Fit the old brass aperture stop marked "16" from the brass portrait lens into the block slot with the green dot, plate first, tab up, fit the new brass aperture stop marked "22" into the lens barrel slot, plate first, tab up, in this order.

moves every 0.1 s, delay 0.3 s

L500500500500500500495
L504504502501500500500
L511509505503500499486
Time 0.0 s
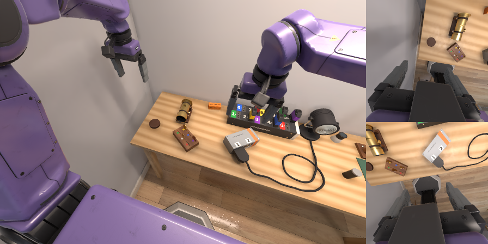C553 R547589319500600500595500468094e600531253 L451586365500600500595500468094e449511284

L522519510505500498500
L532528515507499498490
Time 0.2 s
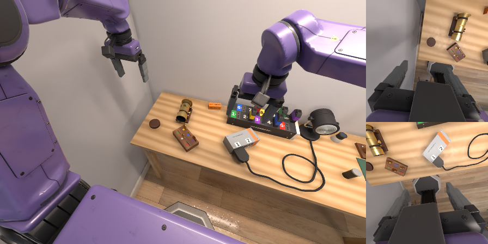C553 R547589319500600500595500468094e600531254 L451587365500600500595500468089e449511284

L540535519509499497500
L545538521510499497489
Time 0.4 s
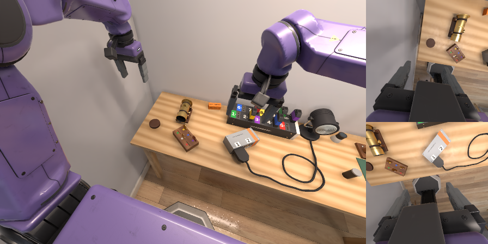C553 R547589319500600500595500468094e600531254 L453588366501600502595500468080e449511284

L547540522511499496500
L548541522512499496490
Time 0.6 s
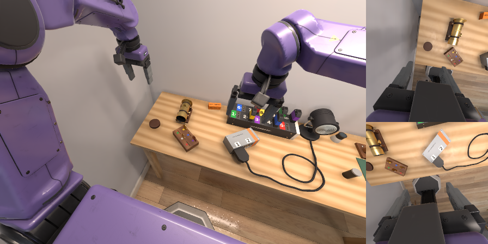C553 R547589319500600500595500468094e600531254 L458593369502600505595500469070e451512286

L548541522512499496500
L548541522512500496490
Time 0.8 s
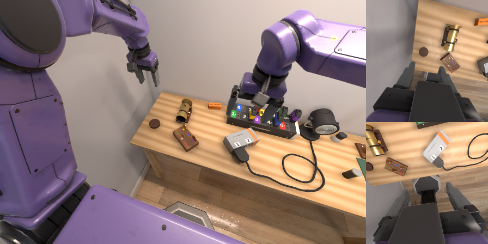C553 R547589319500600500595500468094e600531254 L466599372503599511595500469059e455513288

L548540523512500496500
L548540522511500496494
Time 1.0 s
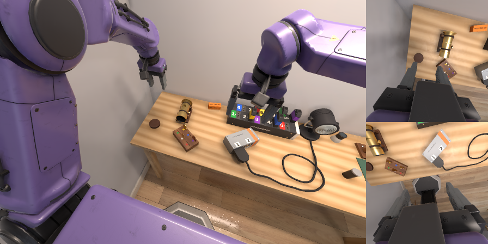C553 R547589319500600500595500468094e600531254 L473606376505598517595500470049e458516290

L544536521511499497500
L538532517509499497496
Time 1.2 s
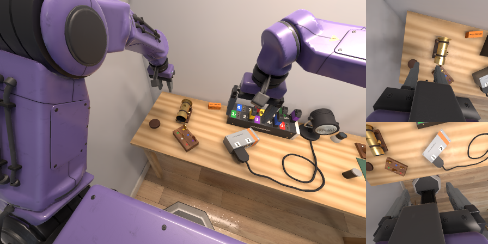C553 R547589319500600500595500468094e600531254 L481613379507597523595500470039e463519293

L532531515508499497500
L526534512507500497500
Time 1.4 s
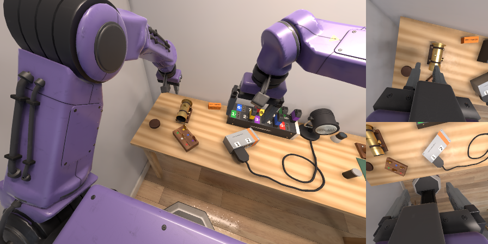C553 R547589319500600500595500468094e600531254 L489619383509595529595500470033e467522296

L520534509505500498500
L512531506504500499500
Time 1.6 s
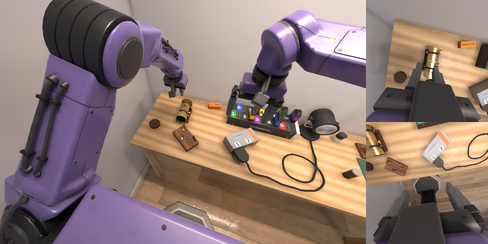C553 R547589319500600500595500468094e600531253 L495624386510594533596500471029e471527298

L506522503
L502513501
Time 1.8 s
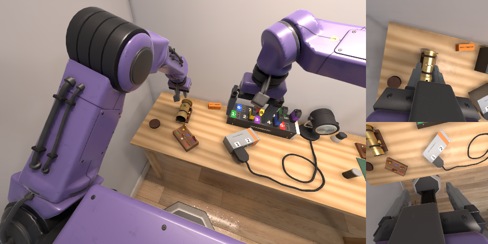C553 R547589319500600500595500468094e600531254 L499630388511592537596500471029e474530301

hold
hold
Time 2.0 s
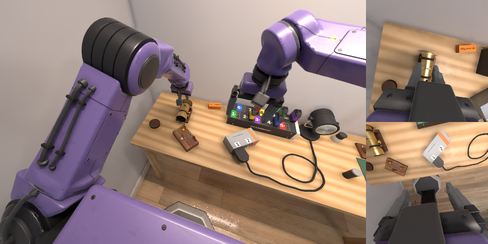C553 R547589319500600500595500468094e600531253 L501635389511592538596500471029e476534303

hold
L501506499
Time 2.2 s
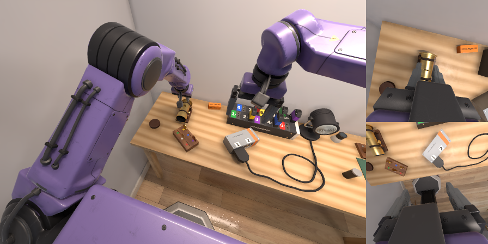C553 R547589319500600500595500468094e600531254 L501637389511591539596500471029e476535304

L502512498
L502520497
L501523498
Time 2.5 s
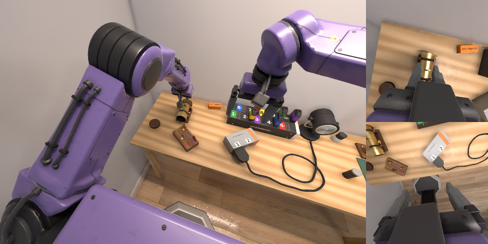C553 R547589319500600500595500468094e600531254 L501637389512591539596500471029e476535304

L501522499
L500519499
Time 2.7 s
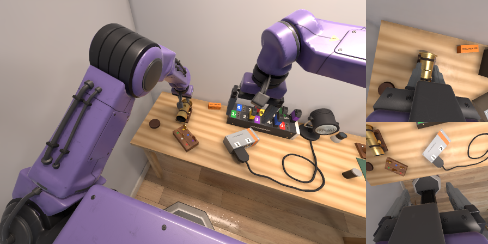C553 R547589319500600500595500468094e600531254 L501639389512591539596500471029e477536304

L500512500
hold
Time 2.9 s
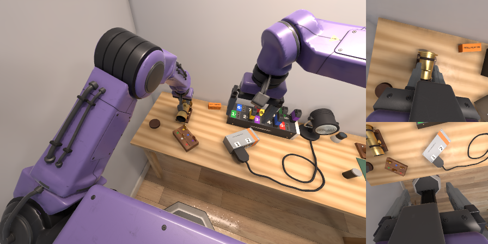C553 R547589319500600500595500468094e600531254 L502642388512591539596500471029e477538305

hold
L500500500500499500471
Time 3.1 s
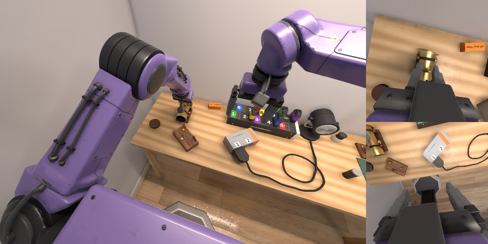C553 R547589319500600500595500468094e600531253 L502646388512591539596500471029e477540306

hold
hold
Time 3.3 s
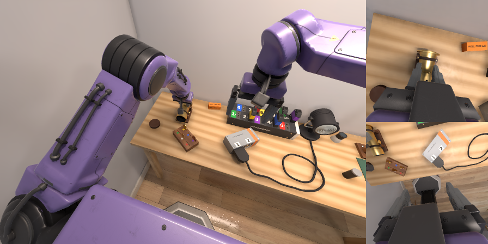C553 R547589319500600500595500468094e600531254 L502647388512591539596500471029e478541307

hold
hold
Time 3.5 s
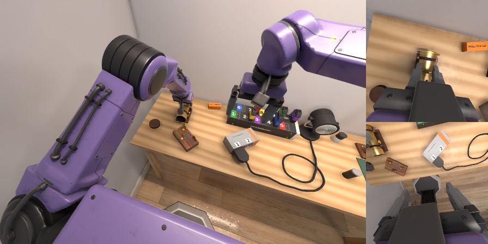C553 R547589319500600500595500468094e600531254 L502647388512591539596500471015e478541307

hold
L500493499
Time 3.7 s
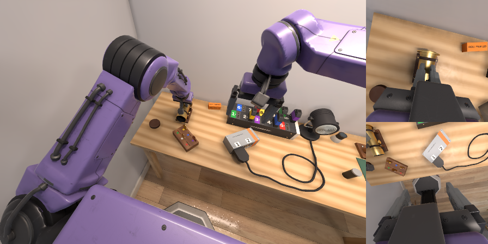C553 R547589319500600500595500468094e600531254 L502647388511591539596500472014e478541307

L500485499
L500476500
L500470500
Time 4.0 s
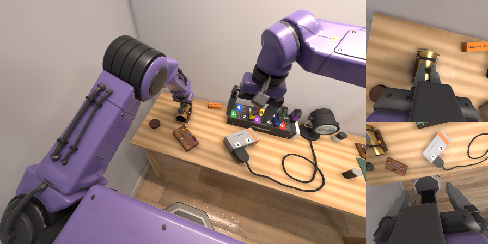C553 R547589319500600500595500468094e600531254 L502647388511591539596500472014e478541307

L500466500
L500464499500501500500
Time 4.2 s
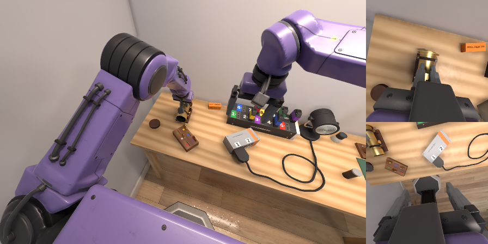C553 R547589319500600500595500468094e600531253 L502645388511591539596500472014e478540306

L499466494500504500500
L498470488500507500500
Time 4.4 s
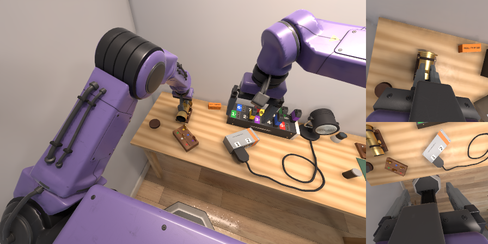C553 R547589319500600500595500468094e600531254 L502640388511591539596500472014e477537305

L497480481500510500500
L496489477499512500500
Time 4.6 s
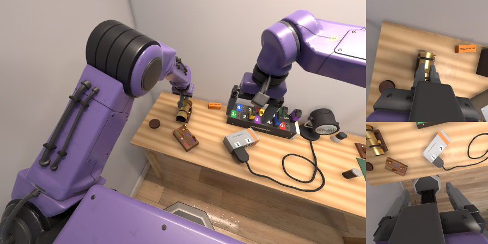C553 R547589319500600500595500468094e600531254 L502634388512591539596500471014e477534302

L495497471499515500500
L495501466499518500500
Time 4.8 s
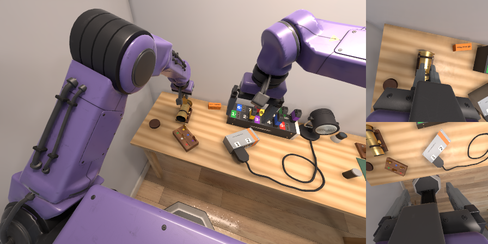C553 R547589319500600500595500468094e600531254 L501629386513591539595500467014e475531300

L494503461500520500500
L493503458500522500500
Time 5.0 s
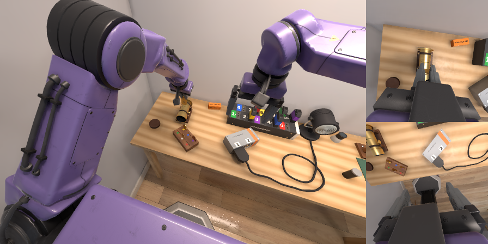C553 R547589319500600500595500468094e600531254 L501628382516591538592500461014e472527299

L493503457500523500500
L493503457499523500500
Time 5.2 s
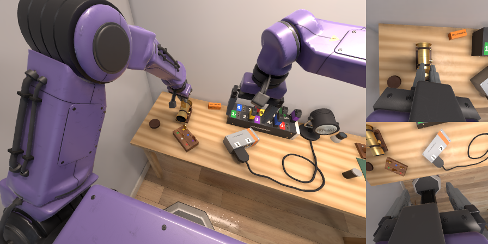C553 R547589319500600500595500468094e600531253 L500628376519591536588500452014e467524297

L494503460499521500500
L494503464499518500500
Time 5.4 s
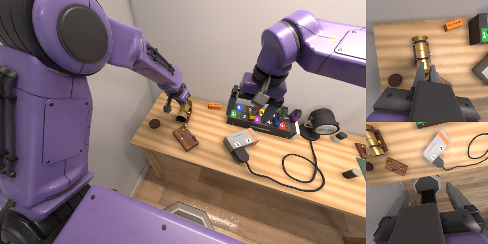C553 R547589319500600500595500468094e600531254 L499628370524591534581500441014e462521297

L495507469500515500500
L495512473500513500500
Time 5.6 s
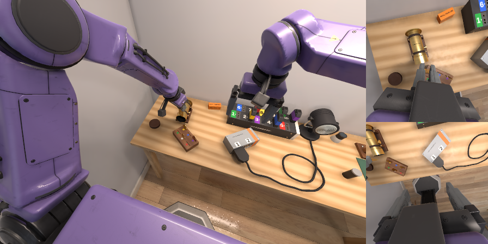C553 R547589319500600500595500468094e600531254 L498629363528591530573500431014e455518296

L497517481500509500500
L498519488
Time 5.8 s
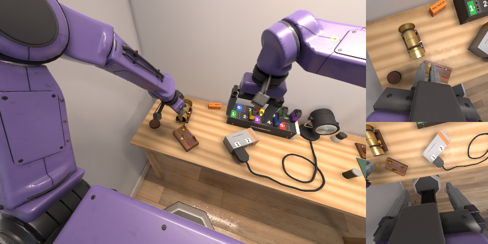C553 R547589319500600500595500468094e600531254 L497629357531591527565500424014e450517295

L499514495
hold
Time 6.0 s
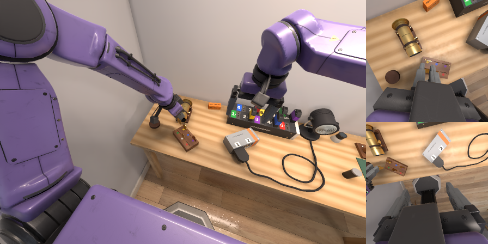C553 R547589319500600500595500468094e600531254 L496631353533591525560500420014e446517296

hold
hold
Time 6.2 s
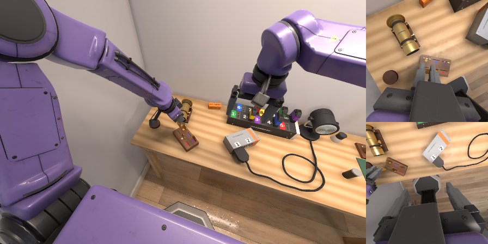C553 R547589319500600500595500468094e600531254 L496635351533591524558500418014e445518297

L499509500500501500500
L499517500
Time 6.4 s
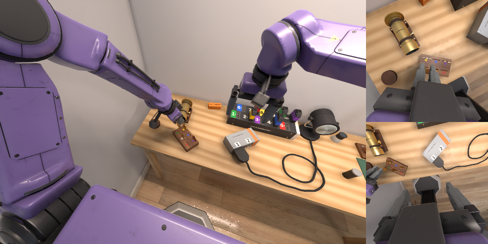C553 R547589319500600500595500468094e600531253 L495636350533591524558500418014e445519298

L499523500
L500522500
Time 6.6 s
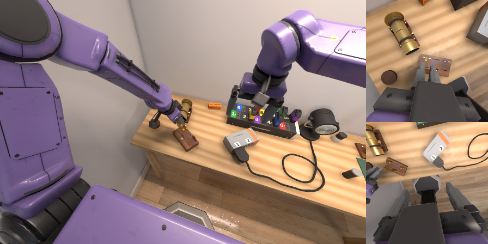C553 R547589319500600500595500468094e600531254 L495636351533591524558500418014e445519299

L500515500
hold
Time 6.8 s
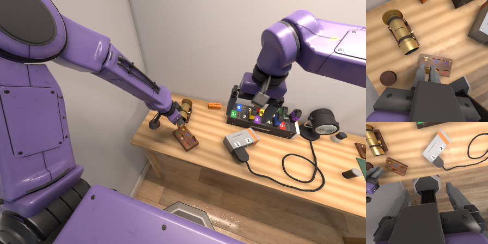C553 R547589319500600500595500468094e600531254 L495639351533591523557500418014e445520300

L500502500
hold
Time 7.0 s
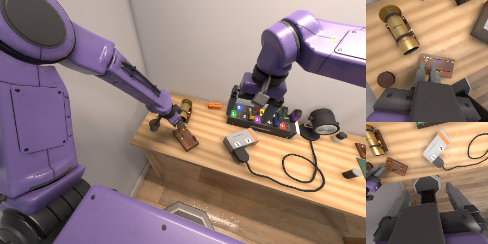C553 R547589319500600500595500468094e600531253 L495643350534591523557500418014e445522303

hold
L500505500
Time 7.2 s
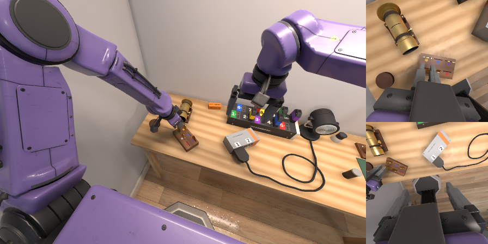C553 R547589319500600500595500468094e600531254 L495644351534591523557500418014e445523304

L500509499
L500510500
L500507500
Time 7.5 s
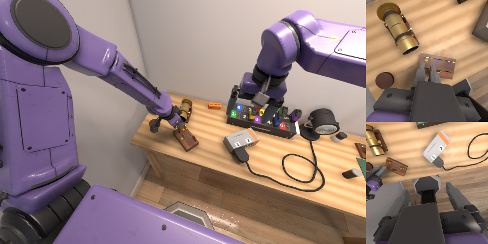C553 R547589319500600500595500468094e600531254 L495644351534591523557500418014e445523304

L501503501
L502501501
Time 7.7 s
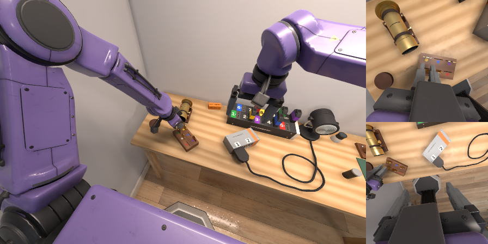C553 R547589319500600500595500468094e600531254 L495646350533591523557500418014e446524305

L501501500
L499501499
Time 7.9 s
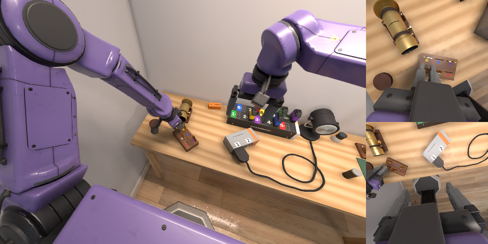C553 R547589319500600500595500468094e600531253 L495647350534591523557500418014e446525306

L499501500
L500501501
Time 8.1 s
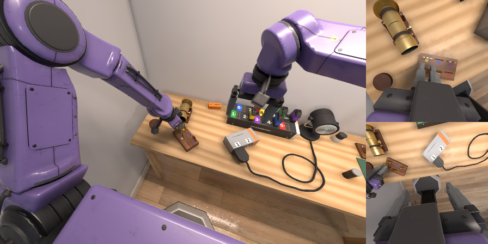C553 R547589319500600500595500468094e600531254 L496647351534591523557500418014e446525306

L501502501
L500503500
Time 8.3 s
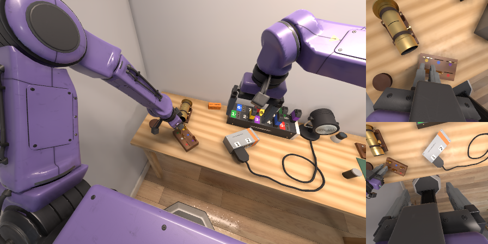C553 R547589319500600500595500468094e600531254 L495647350533591523557500418014e446525306

L500503499
hold
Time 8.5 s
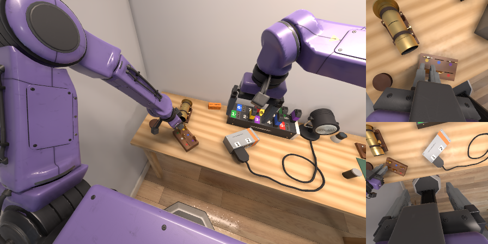C553 R547589319500600500595500468094e600531254 L496647351534591523557500418014e446525306

hold
hold
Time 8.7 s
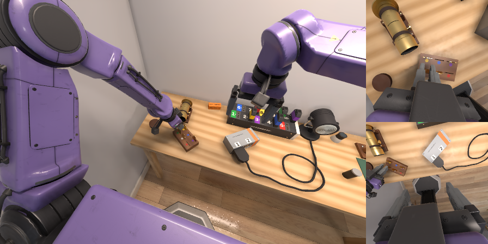C553 R547589319500600500595500468094e600531254 L496648351533591523557500418014e446526307

L500506500
L500512500
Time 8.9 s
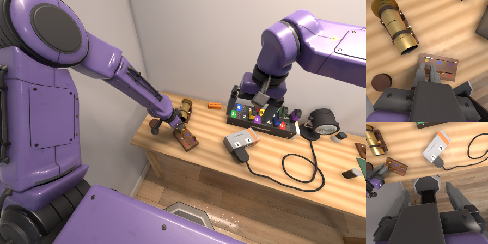C553 R547589319500600500595500468094e600531254 L496648351534591523557500418014e446526307

L500515500
L500513500
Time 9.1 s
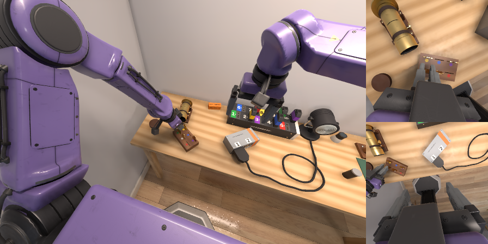C553 R547589319500600500595500468094e600531254 L496648351534591523557500418014e446526307

L500508500
L500504500
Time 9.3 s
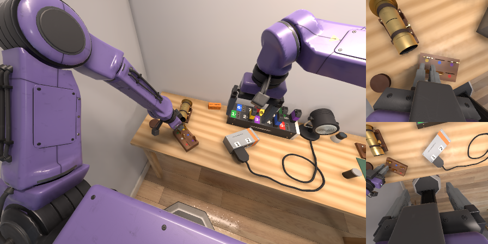C553 R547589319500600500595500468094e600531254 L496650351533591523557500418014e447527308

hold
hold
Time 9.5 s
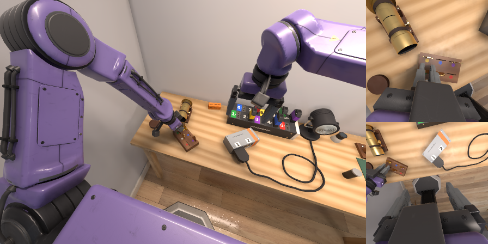C553 R547589319500600500595500468094e600531253 L496652350534591523557500418014e447529309

hold
L500502500499500500514
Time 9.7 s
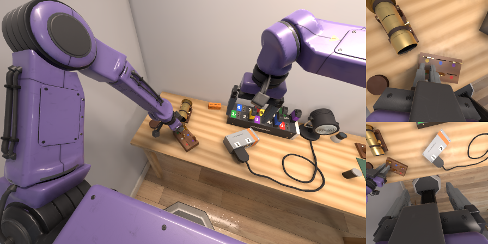C553 R547589319500600500595500468094e600531254 L496653351534591524557500418014e447529310

hold
hold
hold
